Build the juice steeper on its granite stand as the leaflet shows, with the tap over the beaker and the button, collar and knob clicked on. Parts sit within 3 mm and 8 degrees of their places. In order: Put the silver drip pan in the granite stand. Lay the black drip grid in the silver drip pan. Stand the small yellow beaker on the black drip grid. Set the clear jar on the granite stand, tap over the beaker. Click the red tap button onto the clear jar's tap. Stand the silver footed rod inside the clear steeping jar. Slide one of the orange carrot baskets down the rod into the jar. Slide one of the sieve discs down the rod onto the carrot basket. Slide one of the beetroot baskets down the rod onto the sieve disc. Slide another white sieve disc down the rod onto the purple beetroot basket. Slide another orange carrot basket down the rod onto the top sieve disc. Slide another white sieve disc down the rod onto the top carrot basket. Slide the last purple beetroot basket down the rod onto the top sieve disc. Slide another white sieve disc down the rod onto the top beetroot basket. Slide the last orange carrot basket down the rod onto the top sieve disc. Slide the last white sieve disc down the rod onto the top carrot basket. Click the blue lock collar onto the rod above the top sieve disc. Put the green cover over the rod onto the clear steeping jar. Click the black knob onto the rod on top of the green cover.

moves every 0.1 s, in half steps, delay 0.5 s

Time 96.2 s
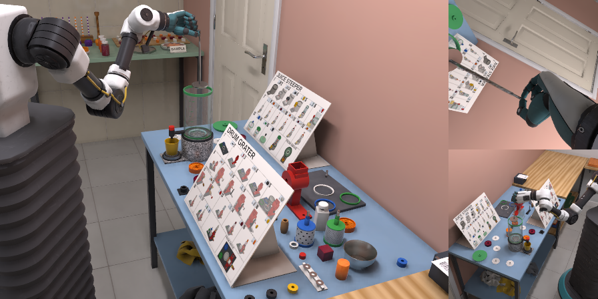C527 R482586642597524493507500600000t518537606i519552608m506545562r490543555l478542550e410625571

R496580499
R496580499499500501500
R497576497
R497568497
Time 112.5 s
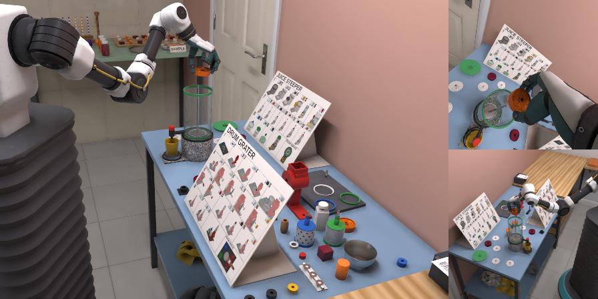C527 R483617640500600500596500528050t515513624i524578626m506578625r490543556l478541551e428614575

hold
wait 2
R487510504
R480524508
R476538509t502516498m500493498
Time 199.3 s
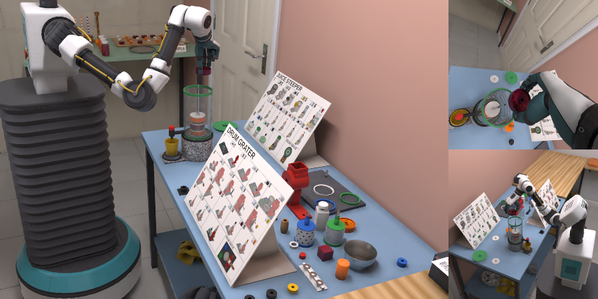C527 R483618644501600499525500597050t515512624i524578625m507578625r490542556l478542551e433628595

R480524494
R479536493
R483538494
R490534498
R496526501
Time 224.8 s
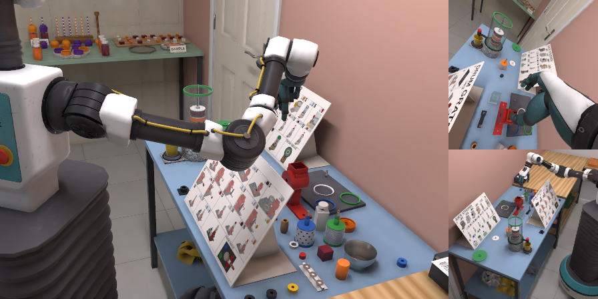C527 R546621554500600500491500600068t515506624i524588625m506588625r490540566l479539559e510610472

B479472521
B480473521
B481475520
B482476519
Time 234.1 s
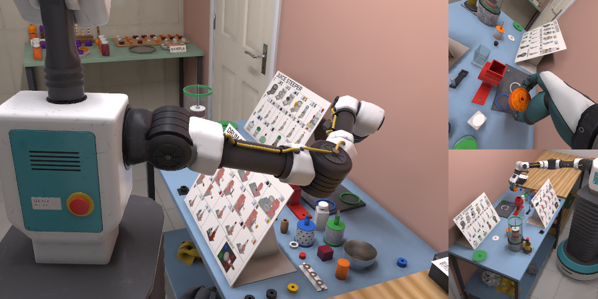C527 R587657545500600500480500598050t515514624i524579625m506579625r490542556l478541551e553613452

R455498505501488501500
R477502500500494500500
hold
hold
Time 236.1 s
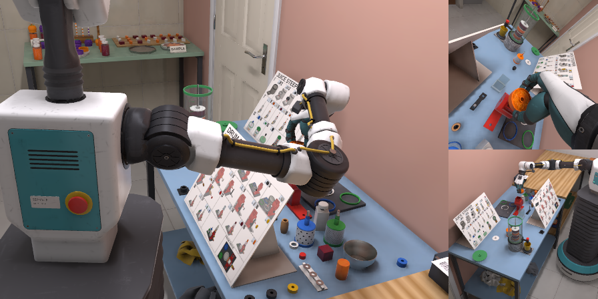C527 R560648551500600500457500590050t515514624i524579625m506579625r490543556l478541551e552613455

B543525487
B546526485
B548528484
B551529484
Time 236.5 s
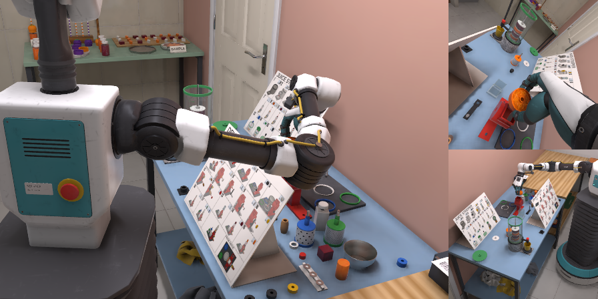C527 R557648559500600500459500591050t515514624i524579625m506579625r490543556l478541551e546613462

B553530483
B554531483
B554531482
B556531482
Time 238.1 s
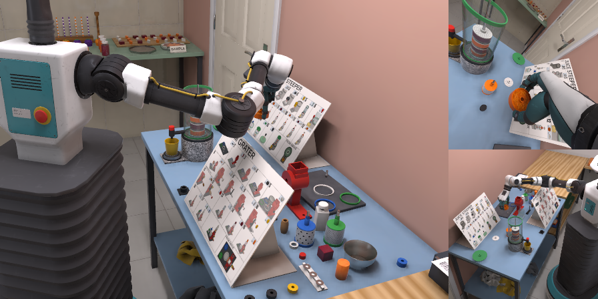C527 R537648619500600500477500597050t515514624i524579625m506579625r490543556l478541551e509613525

B512507496
B506504498
hold
hold
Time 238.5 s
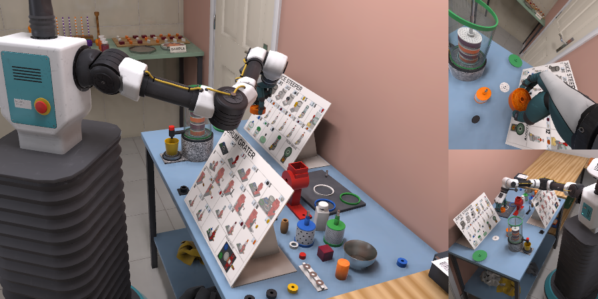C527 R535649629500600500480500598050t516514624i524579625m507579625r490543556l478541551e504613536

hold
hold
hold
hold
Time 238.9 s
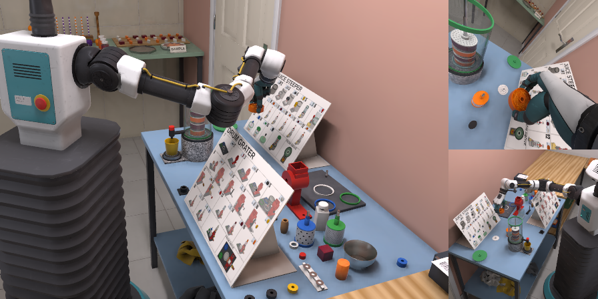C527 R534648632500600500481500598050t516514624i524579625m507579626r490543556l478541551e502613540

hold
hold
R494476500500496500500
R487454504500492500500
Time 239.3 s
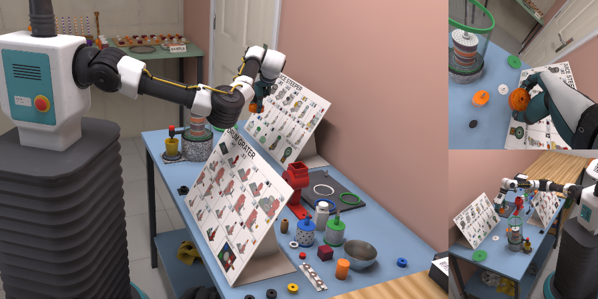C527 R534648632500600500481500598050t516514624i524579625m507579626r490543556l478541551e502613540

R479428512500486500500t500516498
R471412519500482500500
R463402528500478500500
R453404534500476500500
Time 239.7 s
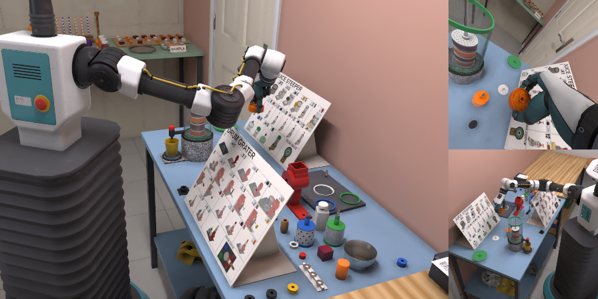C527 R534648632500600500481500598050t516514624i524579625m507579626r490543556l478541551e502613540

R435418545499474499500
R418438548499474499500
R400462541500476500500
R391480525500476500500
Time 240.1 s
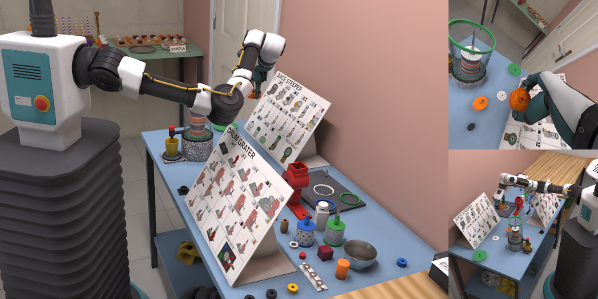C527 R530633635500600500470499595050t516514624i524579625m507579626r490543556l478541551e501615548

R385490511500474500500
R384492503500474500500
R390494498500474500500
R401496495499474501500
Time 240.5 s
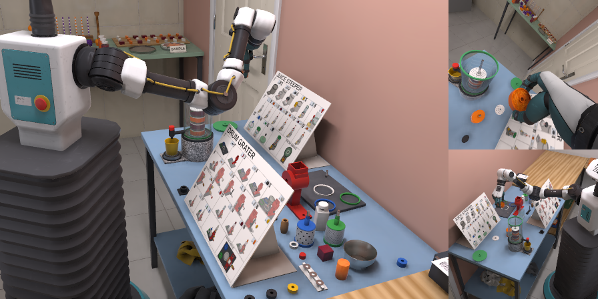C527 R516618644500600500453500588050t516514624i524579625m507579626r490543556l478541551e497618570

R428500494499480501500
R451502495500486503500
R476502495
hold
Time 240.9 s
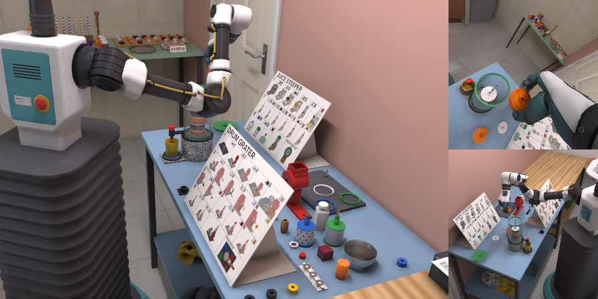C527 R493617647501600500438500579050t516514624i524579625m507579626r490543556l478541551e492623576

R497496500500500500500
R497496500
R496498499
R497510489
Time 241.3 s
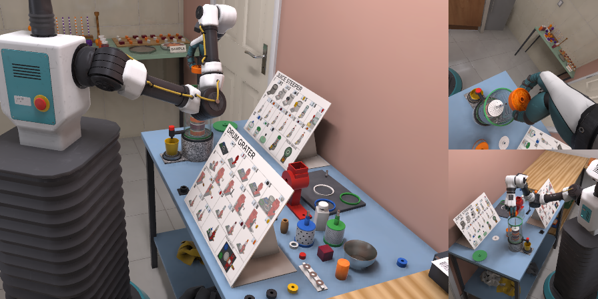C527 R479617646500600500428500570050t516514624i524579625m507579626r490543556l478541551e489627579

R498524480
R498536480
R496542484
R497536491t499515498
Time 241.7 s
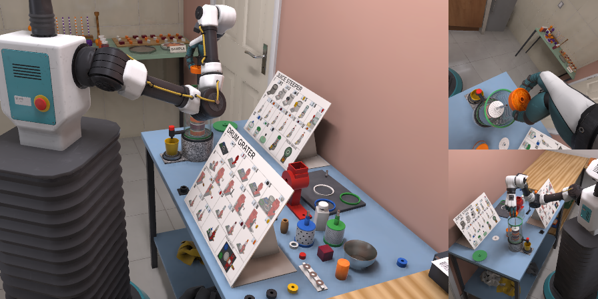C527 R479617646500600500428500570050t516514624i524579625m507579626r490543556l478541551e488627579

R497528497
R497524500
R497526500
R499528499
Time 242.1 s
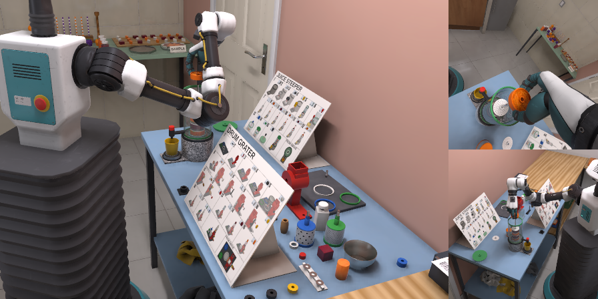C527 R479624643500600500428500570050t516514624i524579625m507579626r490543556l478541551e491629572

R497526497t501512499i499494500m500494499
R496516499t500504500i500498500m500498500
R497504500t500499500i500501500m500501500
Rt500497500i500503500m500503500
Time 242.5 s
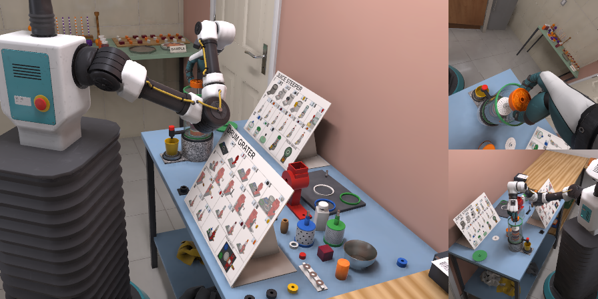C527 R479631642500600500428500570050t515514624i524579625m507579626r490543556l478541551e492631566

Rt500496500i500505500m500505500
hold
Rr500499502l500499502
Rr500498506l500498505
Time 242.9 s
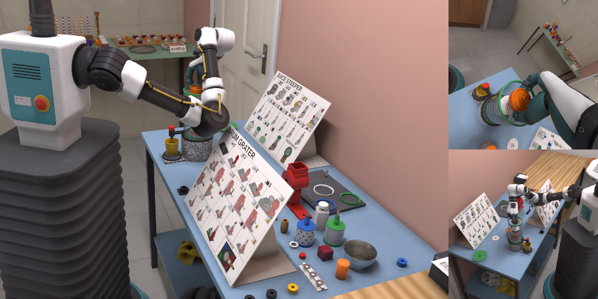C527 R479636642500600500428500570052t515513625i524579626m507580626r490543556l478541551e491633563

Rr500499505l500499504
Rm500500499r500499503l501498503
R496494499t500501500r500500502l501499504
R496476499r500500502
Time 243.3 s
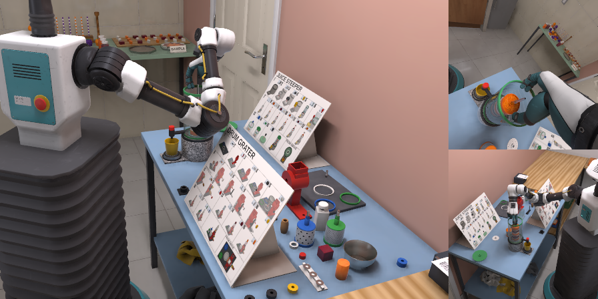C527 R479636642500600500428500570060t515509625i524584626m507585626r490543556l478541551e491633563

R497458497r500500502
R499450499r500500502
R497454500r500500502l500500501
R497470500
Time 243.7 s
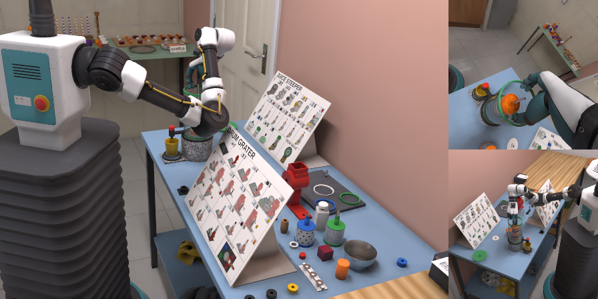C527 R479636642500600500428500570061t514508625i524584626m507585625r490541561l479539556e491633563

Rr500500502
Rr500499501
hold
hold
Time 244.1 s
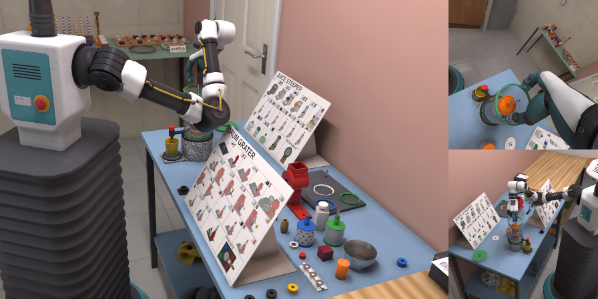C527 R479628642500600500428500570060t515509625i524584626m507585625r490541564l479539559e492631566

Rt500498500i498503500m499495499
Rt500491501i496510501m498479490
Rt501484500i494517500m499466472
Rt501482498i494517498m500467457
Ri495510497m503481466
Rm501494479
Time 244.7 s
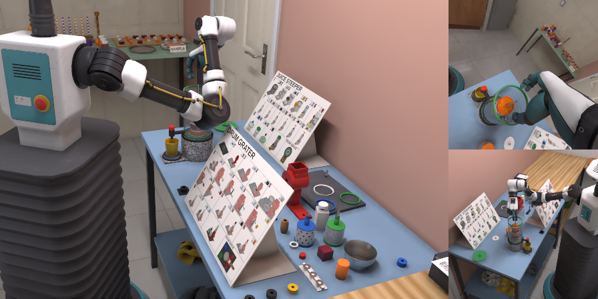C527 R479626642500600500428500570060t515509625i524584626m507585625r490540566l479539559e492629568

Rm500499491
Rt500499500
hold
hold
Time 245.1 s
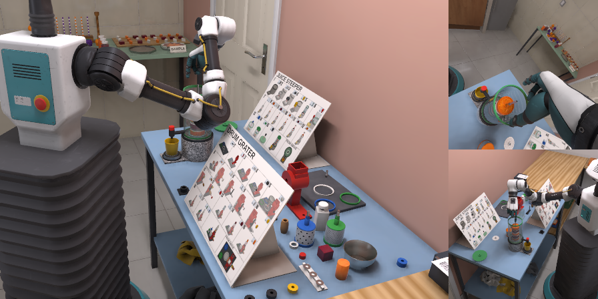C527 R479626642500600500428500570067t515494625i518602625m505550597r490540566l479539559e492629568

hold
R507496510501502499500t500505501i500495500
R518498524501506499500t500511501i500489500
R539508543500512500500t500513501
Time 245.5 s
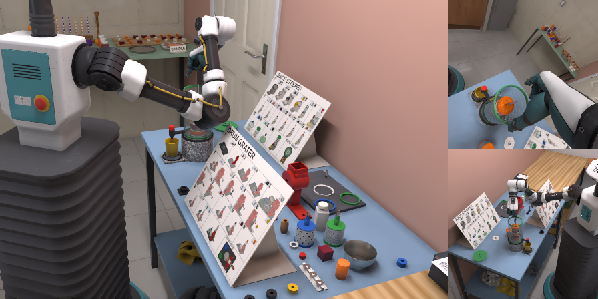C527 R479626642500600500428500570069t515488623i515601625m506544575r490540566l479539559e492629568

R556522555499518499500t500511498i500495498
R567538558499522499500t500511493i500492488
R571550551501522499500t500512485i500488482
R574562540501524499500t500511485i500490485
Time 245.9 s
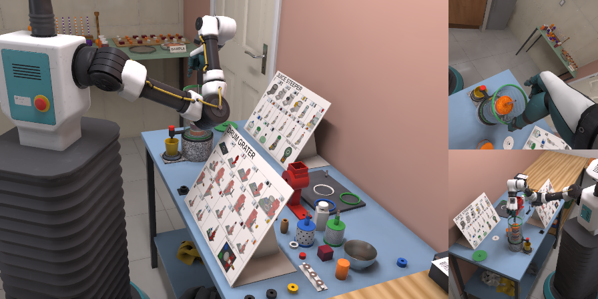C527 R481626644500600501429500570064t515491624i515597626m506544575r490540566l479539559e491630569

R572572528501524499500t501511489i501491492
R565582518500522497500t501509496i501497500
R561588511500520497500t501505498i501496499m500500499
R555594505501518499500t500503499i500495499
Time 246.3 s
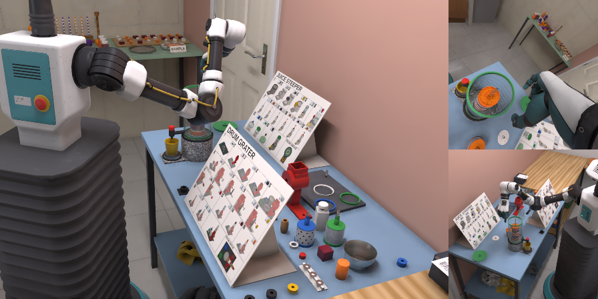C527 R492632655500600499439500579041t516508620i515583620m506544575r490540566l479539559e486632579

R551596498501518499500i500495499
R547598494500516497500t500501500
R541600491500514497500t500501500
R538600488501514499500i500498500
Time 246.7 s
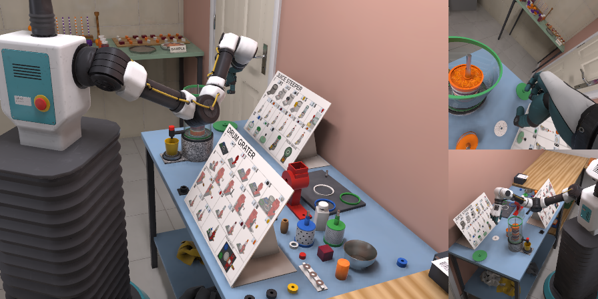C527 R507648661500600499452500588023t517521607i516574609m506544575r490540566l479539559e483634581

R534600487501514499500t501504499i501495499m500500498r500500498l500501498
R529592484501510499500t500501500i500499500m500499500r499500500l500501500
R520582486500508497500t501501500i500501500m500500501r500500501l500500501
R513560490
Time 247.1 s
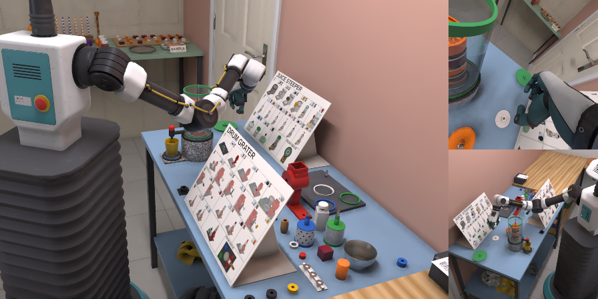C527 R518669661500600499462501593018t517523606i517569608m506544574r490540566l479539559e482637579

R506540494501504499500m500500501
R501516496i500501500
hold
R497496497
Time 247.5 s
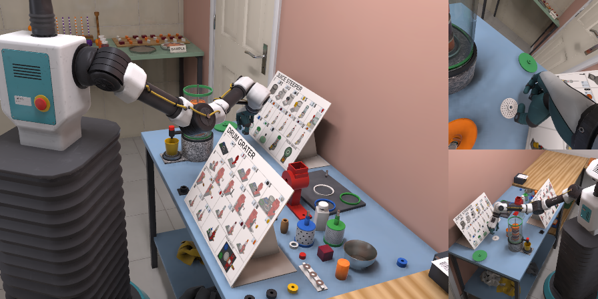C527 R525690658500600500470500595014t517525606i517566607m506543573r490540565l478539559e480640578

hold
R497498497
R497508497
R497520497
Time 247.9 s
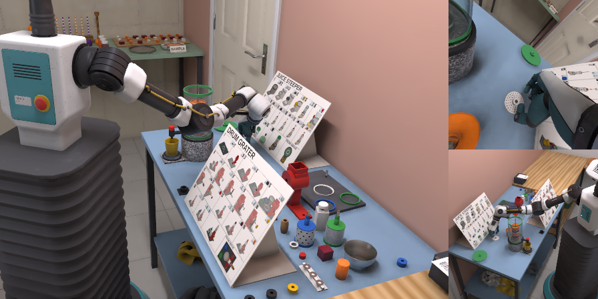C527 R526698657500600500472500596015t518525606i517568607m506543574r490540566l478539560e479640579

R496528499
R496528499
R496524499
R497518497
R497508497
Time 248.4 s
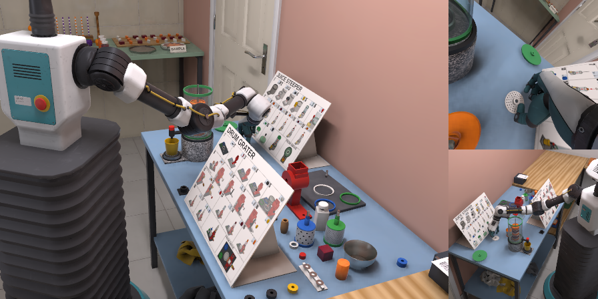C527 R526699657500600500472500596016t518525606i517569607m506543574r490540566l478539560e479641579

hold
Rt499500500
hold
Rt500505500i500496501
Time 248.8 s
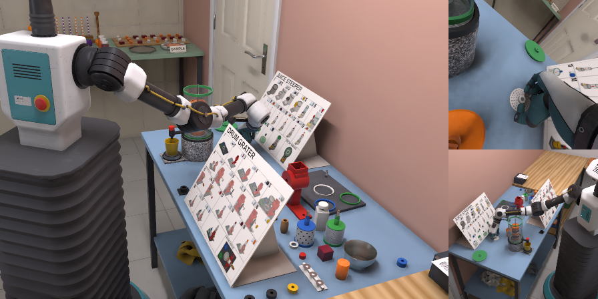C527 R526705657500600500472500596016t518525606i517569607m506543574r490540566l478539560e478640582

hold
Ri500496501
Ri500496500
Rt500497500i501496500
Ri501496500
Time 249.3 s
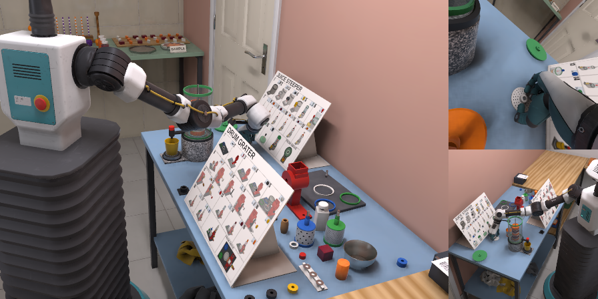C527 R526707657500600500472500596015t517525606i517568607m506543574r490540566l478539560e478639583

Ri501496501
Ri500496501
Ri500496501
Ri500496500
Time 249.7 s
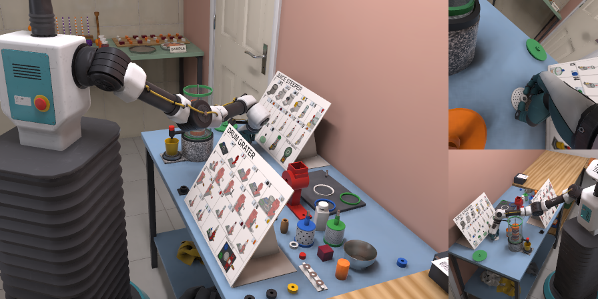C527 R526707657500600500472500596008t517530606i518562607m506543574r490540566l478539560e478639583

Rt500501500i499500500
Rt500504499i500499499m500500498r500500498l501500499
Rt500506498i500497498m500500497r500500497l501500497
Ri501497498m500500497
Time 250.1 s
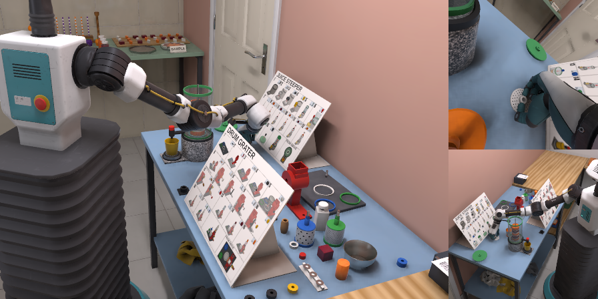C527 R526707657500600500472500596009t517526606i519557607m506543574r490540566l478539560e478639583

R497494497i501495498m500500497r500500497l501500497
R496480499m500500497r500500497l501500497
R496462499m500500497
R492436500500496500500m500500497r500500497l500500498
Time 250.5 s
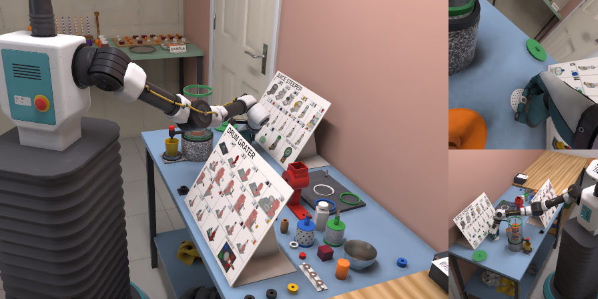C527 R526707657500600500472500596007t518528606i519557607m506543573r490540565l479539559e478639583

R486420500500492500500t499502499m500500497l500500498
R477402505500488500500m500500497r499500497l500500498
R470396507500486500500
R464392509500484500500m500500497r500501498l500501499
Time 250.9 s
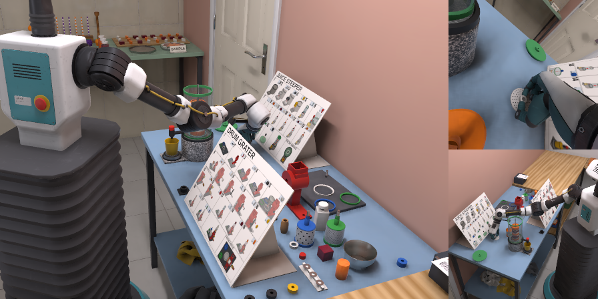C527 R526705657500600500472500596005t518530606i519558608m506543569r491540561l480539555e478640583

R460392511500484500500
R459392512500488500500
R456396512499490501500m500502499r499501499l500501499
R455398510499492501500
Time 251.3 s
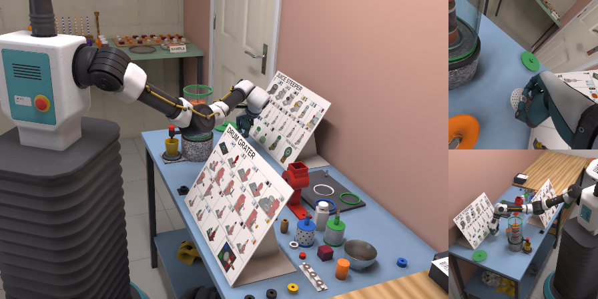C527 R524688658501600500466500594005t518530606i518558608m506544566r490540558l479539553e480641578

R452396510
R448400506501500501500r500502499l500501499
R442402500501504501500
R438408488
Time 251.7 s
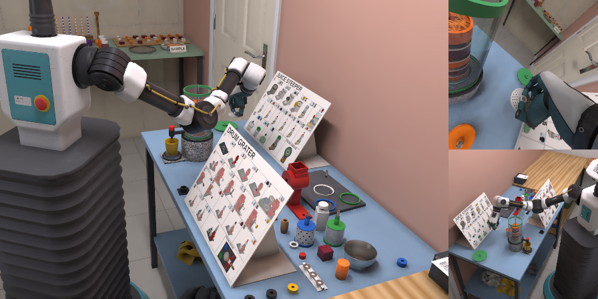C527 R516667660501600500457500590005t518530607i518558608m507544563r491541557l479540552e482638578

R433412476
R430420462499496501500
R429428455499490501500
R433442451499482501500
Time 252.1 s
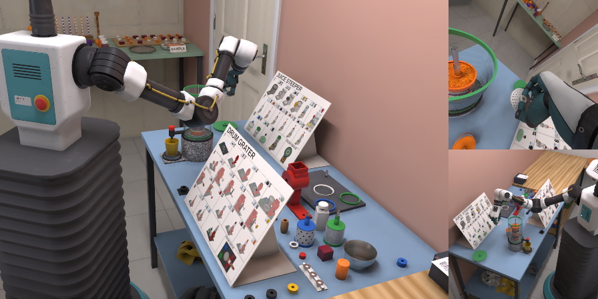C527 R506647662501600500456500590006t518530607i518558608m506545563r490542556l478541551e482635581

R439454451499478501500
R451474461499480501500
R467490474499484501500
R482498487499490501500
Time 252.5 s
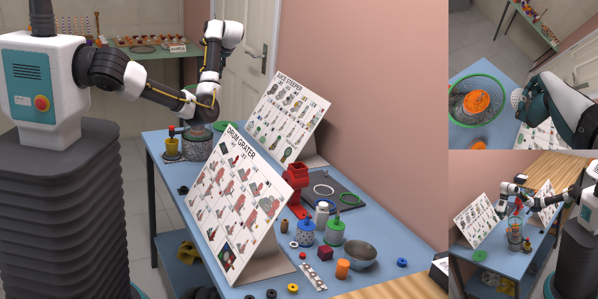C527 R492629657501600500455500589006t518530607i518558608m506545563r490543556l478542550e484633581

hold
hold
hold
R495512489504500501500
